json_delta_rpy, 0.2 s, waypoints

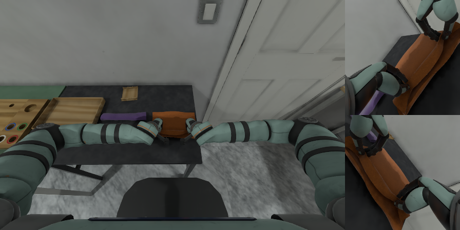R 416 -84 812, 5 1 -100, 98 17 5, 3, tips 15 30 103, 18 46 105, 3 46 105. L 417 66 811, 5 -1 -100, -98 18 -5, 0, tips 14 -34 103, 18 -49 105, 3 -46 104. Base. Head 0 50. Camera 120 0 1386, 56 0 -83, 0 -100 0

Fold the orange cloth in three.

{"right": {"position": {"x": 1.5, "y": -0.1, "z": -4.8}, "rotation": {"roll": 0.1, "pitch": -0.1, "yaw": 0.0}, "grip": 0.00, "thumb": {"thumb_x": -1.1, "thumb_y": 5.2, "thumb_z": -1.5}, "index": {"index_x": -0.5, "index_y": -4.4, "index_z": -1.1}, "middle": {"middle_x": 0.4, "middle_y": -3.6, "middle_z": -1.8}}, "left": {"position": {"x": 1.2, "y": 0.0, "z": -4.0}, "rotation": {"roll": -0.1, "pitch": -0.2, "yaw": -0.2}, "grip": 0.00, "thumb": {"thumb_x": -0.1, "thumb_y": -2.4, "thumb_z": -0.7}, "index": {"index_x": -0.3, "index_y": 3.4, "index_z": -1.2}, "middle": {"middle_x": 0.1, "middle_y": 0.8, "middle_z": -0.2}}}
